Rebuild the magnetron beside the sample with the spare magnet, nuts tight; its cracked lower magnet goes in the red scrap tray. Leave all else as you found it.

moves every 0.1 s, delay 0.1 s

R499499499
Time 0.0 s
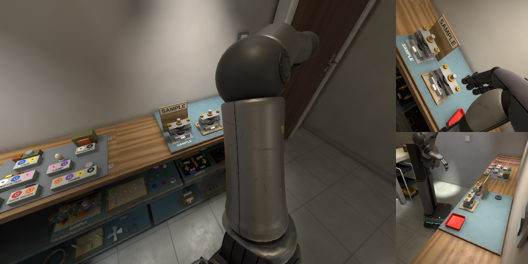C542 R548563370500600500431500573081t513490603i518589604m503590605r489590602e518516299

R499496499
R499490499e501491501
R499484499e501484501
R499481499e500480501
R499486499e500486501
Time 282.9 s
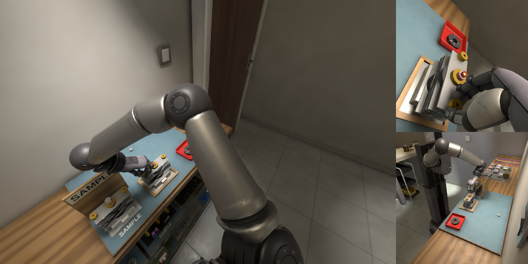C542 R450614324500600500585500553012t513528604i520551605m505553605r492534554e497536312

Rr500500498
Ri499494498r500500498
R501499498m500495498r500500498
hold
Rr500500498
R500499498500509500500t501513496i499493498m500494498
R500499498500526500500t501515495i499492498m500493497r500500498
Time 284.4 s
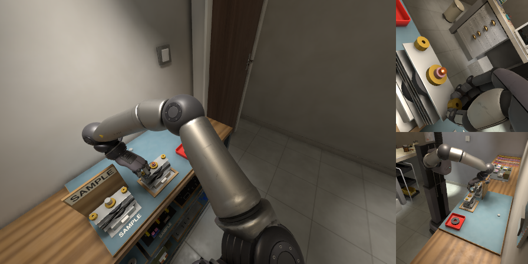C542 R451614324500600500593500464012t512528604i520551605m505552605r492535547e494543315

R499499497
hold
R499499497500509500500
R500499498500526500500
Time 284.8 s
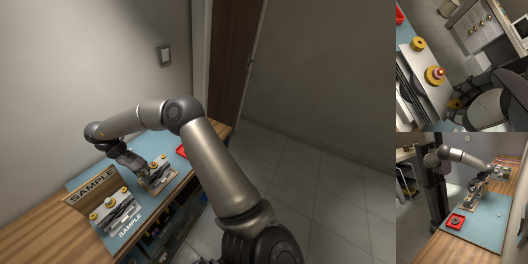C542 R450614324500600500592500461012t512528604i520551605m505552605r492536547e494543315

R500499498500542500500
R500499498500551500500e522508516
R500499497500554500500e532514522
R500499498500554500500t503514495m500494497e542520526
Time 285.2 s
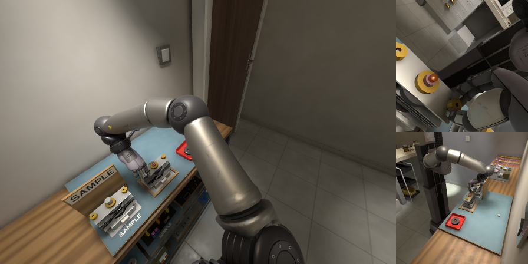C542 R451614324500600500569500428012t512528604i520551605m505552605r492536547e497545318

R500499498500554500500t503516495m500493497e548522525
R499499498500554500500e552524522
R499498498500554500500t503513496i499494498m500494498
R499498498500554500500t503515495i499493498
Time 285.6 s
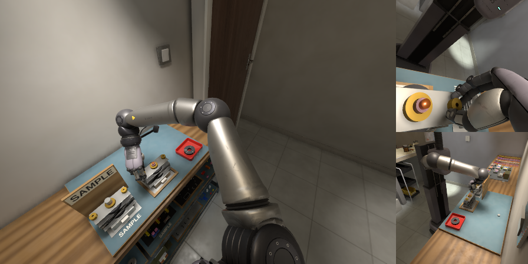C542 R451614324500600500512500401012t512527604i520551605m505552605r492536547e513552326

R499498498500554500500t503514495i499494498
R499499498499554500500t503511497i499495499m500495498
R500499498499554500500t503512496i498494498
R499499498500554500500
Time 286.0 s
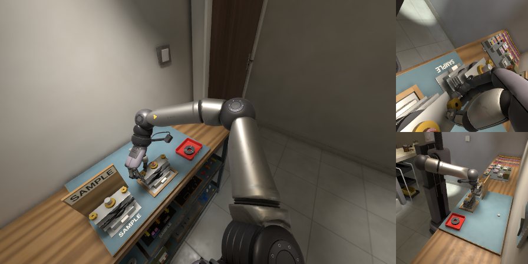C542 R451614324500600500449500414012t511527604i521551605m505552605r492536547e529552328

R499499498500554500500t504514495m500494497
R498499498500554501500m500493497
R498499499500544501500
R498498499500527501500
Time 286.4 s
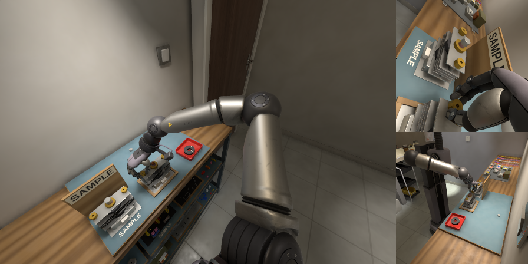C542 R451614324500600500405500469011t511527604i520549605m505553605r492536547e540541322

hold
R499499500t504513496i499496499
R499499500t505515495
Rt505516495i499494498m500492497
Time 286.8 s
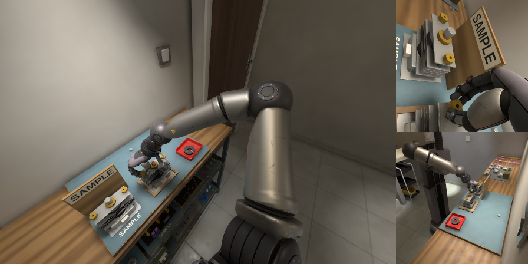C542 R451614324500600500401500484012t512527604i520550605m505553605r492536547e539537320

Rt502508498i499497499m500496499
R499498500t499500500i500499500m499500500
R499494499t500498500i500501500m500501500
R499488499t500497500i500502500m500503500
R501481501500494500500t500497500i500504500m500504500
R504476505500481500500t500497500i500505500
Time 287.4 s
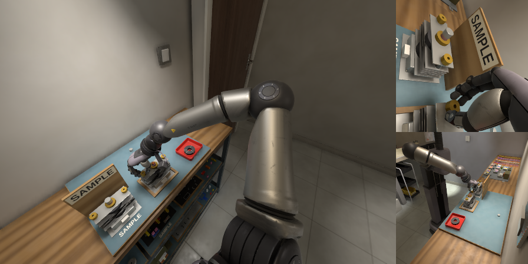C542 R451611324500600500401499484016t511525604i520551605m505555605r492536547e541537319

R507477509500467500500t501497500i500505500r500499504
R510483513500457500500m500501500r500498506
R510490514500451500500r500498507
R510496514500448500500
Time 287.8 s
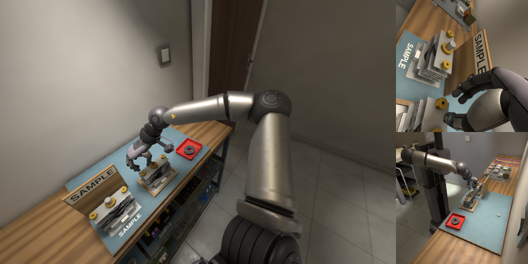C542 R453604327500600500411500454023t512522604i520556605m505557605r492535550e542545323

R510500513500447500500r500500503
R511504513500447500500
R509509511500456500500t501505500i500495500m500495500
R506517506500472500500r500500501
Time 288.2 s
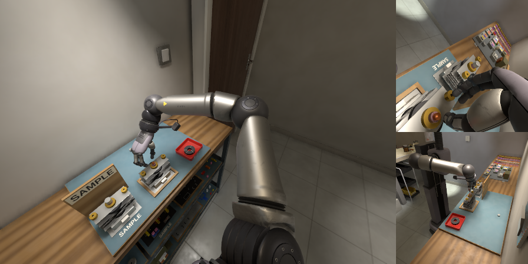C542 R457604333500600500461500408024t512521604i520557605m505557605r492534555e529551328

R503520502500487500500m500495500
R501518500m500498499
R500513499t500506498i499497499m500497498r500500499
R500509499t500501500i500499500m500499500r499500500
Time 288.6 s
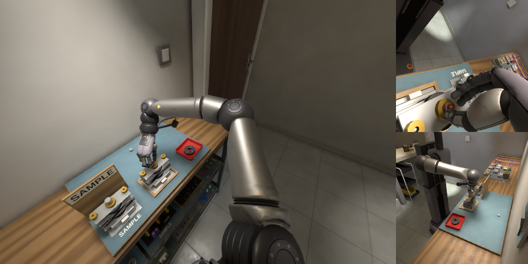C542 R458610334500600499478499402014t513526604i520552605m505552605r492534555e526553328

R500507498t500504499i499497500m500497500r500500499
R500506498t500505499i500498500m500498500r500500498
R500507498t500507498i499497499m500497499
Rt501509498i500497499m500497499r500500498
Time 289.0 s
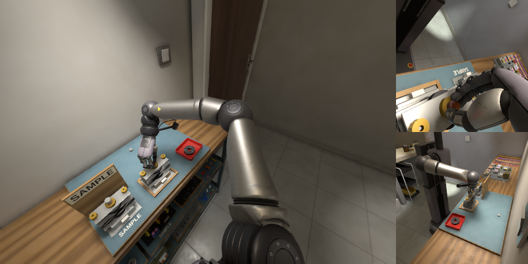C542 R458612334499600500478500402011t513527604i520550605m505550605r492534554e526554329

R499508499t501508498r500500498
Rr500500498
Rt501507498r500500498
Rt500506499i500499500m500499500r500500498
Rt500505499r500501498
Rt500504499
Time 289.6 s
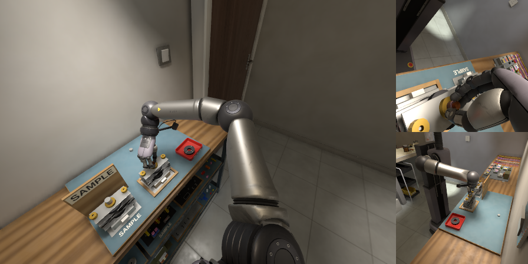C542 R458612334499600500478500402009t513527604i520549605m505549604r492534550e526554329

Rt500503499i500501500m500501500
R500509499t500502500r500500501
R500510499r500500502
R500511499t500506499i500499500m500499500
Rt501510498i499497500m500497499r500501499
Ri499497499
Rm500497499
Rt501508498i500498499m500498499r500501498
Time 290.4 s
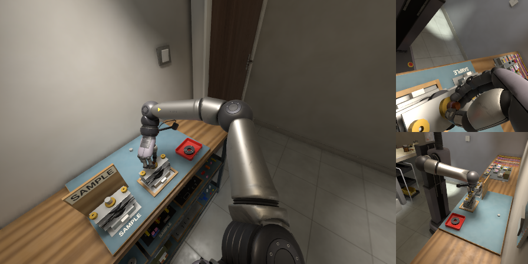C542 R458612335499600500478500402009t513527604i519549604m505548604r492535549e526554329

Rt501506499i500499500m500499500
Rt501504499i500500501r500500499
Rm500501500r500499501
R499513499t500503499i500501500
Rt500503500r500499502
R499514500r500499502
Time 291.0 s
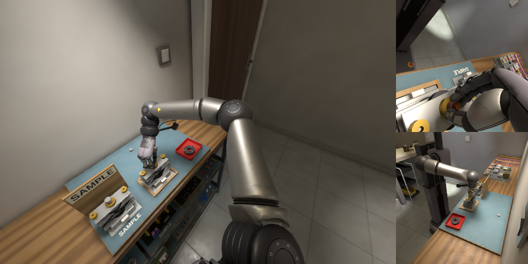C542 R458612335499600501478500402010t513527604i519548604m505549604r492535550e525554329

R499515499t501507499i500499500m500498500
Rt501510498i500497500m500496499r500500499
hold
Rt501511497r500500498
R500515500t501509498i500499500m500499499r500501498
Rt500507499i499500500
R500511500t500503500i499500500m500499500
R500503500t500499500i500499500m500499500r500499501
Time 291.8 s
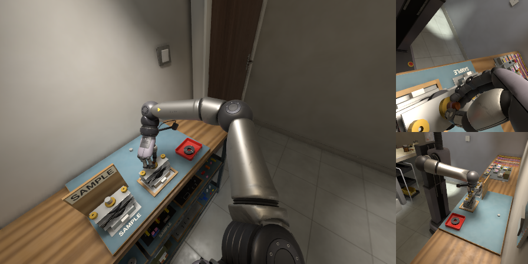C542 R458612335499600501478500402009t513527604i519548604m505548604r492535548e525554330

R499494500t500498500i501502500m500501500
R499486500t501496500i501503500m500503500
R498478500500493500500t500496500i500504500m500504500
R496474502500480500500t500494500i500509500m500509500r500500502
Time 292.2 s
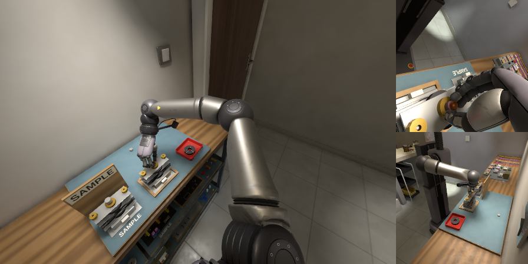C542 R458610334500600500478500402014t513524604i520550604m505550604r492534549e526553328

R493478504500465500500i500509501m500509501r500500504
R489485507500453500500r500499505
R487491509500446500500r500500504
R487494510500444500500r500500503
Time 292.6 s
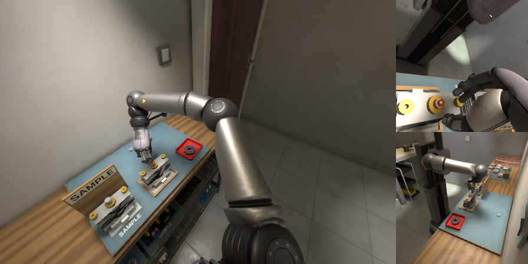C542 R455603337499600500529500404028t512519604i520559605m505559605r492534554e511552326

R487496510500443500500i500501500m500501500e447493478
R487497510501443500500t500500501e451484472
R487498511501443500500e459483471
R486501511501443500500e471489478
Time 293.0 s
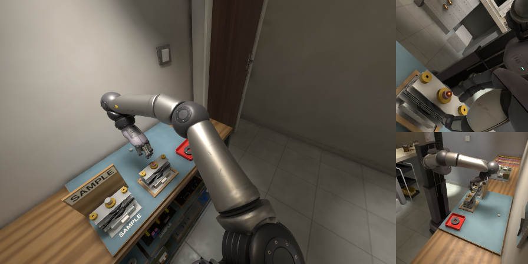C542 R451602340500600500578500437029t512519604i520560605m505560605r492534555e497550320

R486505512500443500500e480490482
R485507512500443500500e488488485
R485508513500444500500e495487489
R484508513500444500500
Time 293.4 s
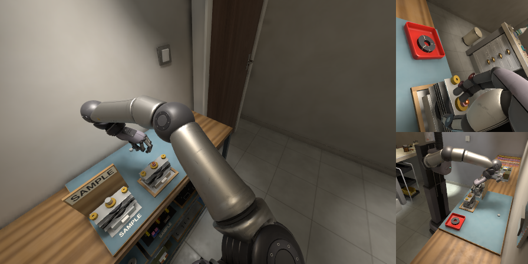C542 R446604346500600500600500509029t512519605i520560605m505560605r492534555e488545312

R483509514500445501500
R482510515500445501500
R481511516500446501500
R480512516501447500500
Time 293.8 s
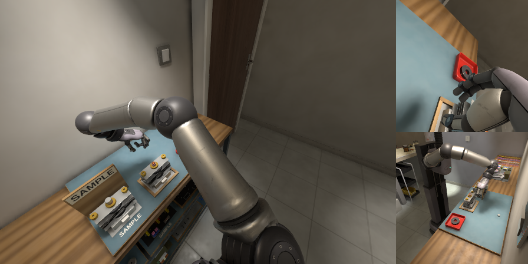C542 R439608351500600499573501568029t512519605i520560605m505560605r492534555e491542313

R479514517501449500500
R477515519501450500500
R475518521500452501500
R473520523500455501500
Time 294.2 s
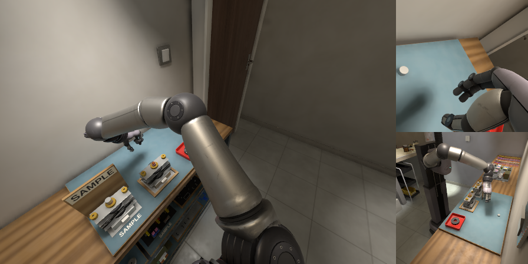C542 R431613358500600500520500598029t512519605i520560605m505560605r492534555e496543316

R470524526500460501500
R467528529500467500500
R469531527500476500500
R474530522500486501500
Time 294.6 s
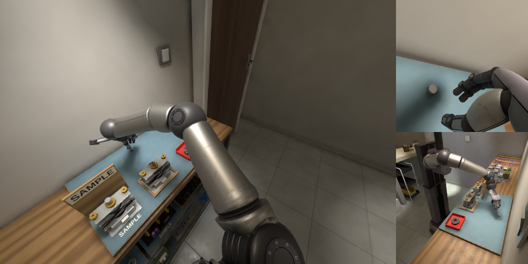C542 R422621367501600499481501598029t512519605i520560605m505560605r492534555e495550319

R484523514
R492512506
R498504502501500501500
hold
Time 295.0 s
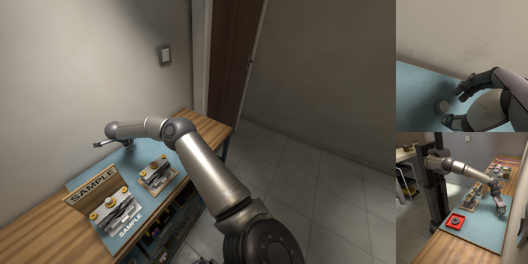C542 R417629372500600499472501596029t512519605i520560605m505560605r492534555e490561319

hold
hold
R499506498500500499500t500504499i500498499m500499499
R498513498t501509498i500496499m500496499r500500499
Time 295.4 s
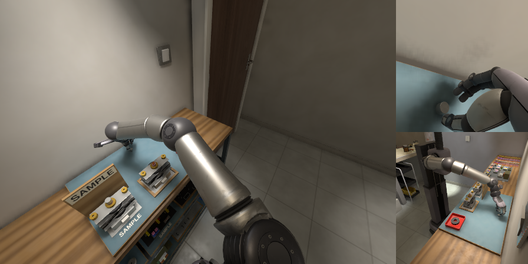C542 R416629372500600500472500596028t512519605i520560605m505560605r492534555e489561319

R498517498t500503499i500499500m500499500r500500501
R499516499t500505499i500498500m500498500r500500499
R500510499t500501501i500497501m500496501r500500501
R501505499
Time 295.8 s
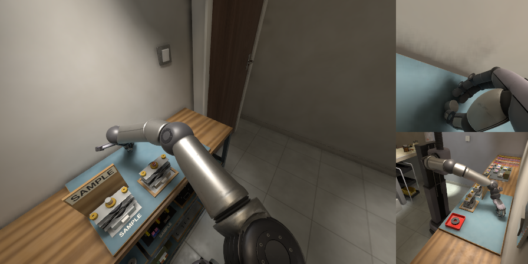C542 R416634372500600500472500596021t513525604i520557605m505558605r492534555e488564319

Rt500501501i500496500m500496500
Rt500499500i500499500m500499500
Rt500505499i500496499m500497499r500500499
Rt500502500i500497500m500497500r500499500
Rt500503499i500498499m500498499r500500499
